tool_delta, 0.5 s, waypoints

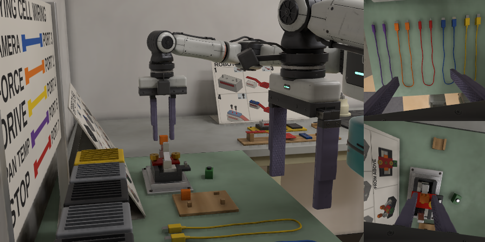R -56 296 1160, 0 100 0, 99 0 16, 34. L 176 239 627, 0 100 0, -24 0 97, 128. Base. Camera 420, 0 21 98, 100 2 0

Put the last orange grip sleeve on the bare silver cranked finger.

R472504471500500502506 B500500500
